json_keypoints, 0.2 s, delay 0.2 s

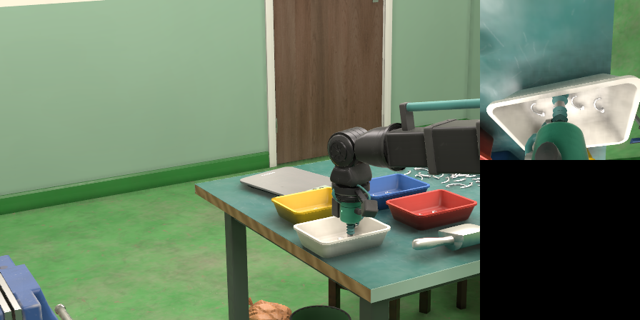R 640 179 7, 0 0 -100, 0 100 0, 40. Camera -525 991 568, 86 -43 -26, -46 -89 -3
{"arm": {"points": [639.8, 179.5, 127.2, 639.8, 149.4, 7.2, 639.8, 209.4, 7.2]}}

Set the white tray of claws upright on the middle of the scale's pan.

{"arm": {"points": [639.5, 179.4, 118.5, 639.5, 169.4, -1.5, 639.5, 189.4, -1.5]}}
